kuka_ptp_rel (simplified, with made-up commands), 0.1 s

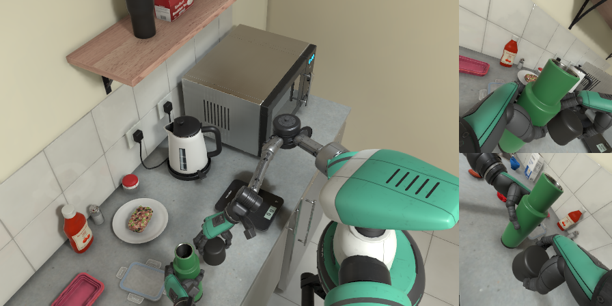R joints 84 50 -84 129 52 -72 64, 426 -57 124, 1 4 -100, 95 32 2, 65, tips 15 10 125, 24 91 126, 6 89 125, -10 42 56, -22 41 51. L joints 30 37 -29 102 93 -51 26, 487 31 138, -28 -86 -42, -95 32 -2, 57, tips 15 -11 124, 21 -81 125, 4 -85 125, -13 -87 121, -27 -86 109. Torso joints 321. Camera 278 640 1280, 10 -69 -72, -99 -14 -1

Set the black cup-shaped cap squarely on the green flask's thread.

R: PTP_REL {A1 0.45, A2 1.82, A3 0.85, A4 0.53, A5 1.19, A6 2.50, A7 -3.95}
R: GRIP(49.7)
L: GRIP(42.4)
